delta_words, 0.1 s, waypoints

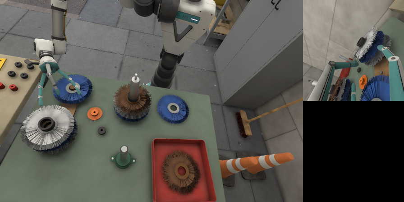R -322 636 396, 48 6 -88, -3 100 5, 124, tips 0 13 191, 83 48 200, -83 48 200. Base. Camera 782, 15 84 52, 99 -17 0

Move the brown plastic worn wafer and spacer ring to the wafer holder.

R right 99 down 1 away 80 ccw 17 open 1t500500500i500500500m499501500 B500499500
